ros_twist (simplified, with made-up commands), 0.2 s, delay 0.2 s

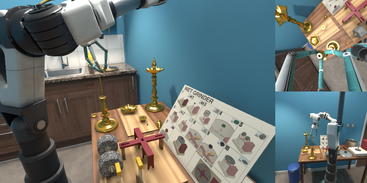R 376 -99 353, 32 -13 -94, -81 48 -34, 28, tips 0 -22 198, 16 10 198, -18 10 199. Base. Camera -297 -559 509, 87 34 -35, 34 -94 -5

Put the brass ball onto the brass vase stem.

twist: {linear: {x: -0.001, y: -0.001, z: -0.001}, angular: {x: 0.01, y: -0.03, z: 0.00}}
gripper: {position: 0.014}
thumb: {thumb_x: 0.000, thumb_y: 0.000, thumb_z: 0.000}
index: {index_x: 0.000, index_y: 0.000, index_z: 0.000}
middle: {middle_x: 0.000, middle_y: 0.000, middle_z: 0.000}
cmd_vel: {linear: {x: 0.000, y: 0.000}, angular: {z: 0.00}}
